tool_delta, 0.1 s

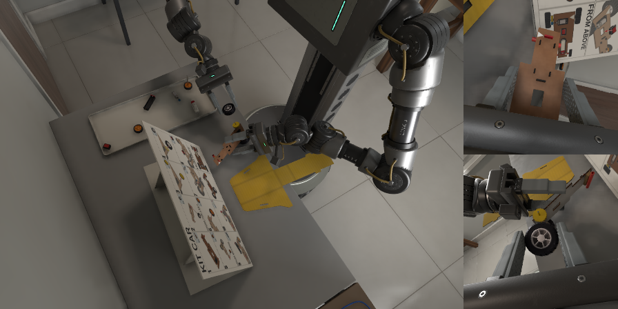R 42 922 608, 46 48 -74, -88 33 -33, 42. L 60 981 500, -92 40 -8, -40 -90 15, 59. Base. Camera 1032, 5 90 43, 100 -6 0

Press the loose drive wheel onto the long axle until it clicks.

R509500508500499500494 L500500500500500500498 B500500500
